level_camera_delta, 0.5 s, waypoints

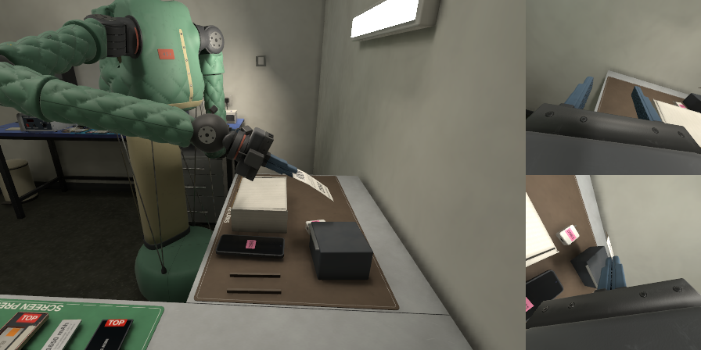R 68 247 632, 90 43 -2, 43 -90 -1, 0. L -61 272 1076, 100 10 1, 1 -5 -100, 69. Base. Camera 1263, 0 38 93, 100 0 0

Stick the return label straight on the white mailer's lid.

R426532606500503499500 L499500500500500500500 B500500500
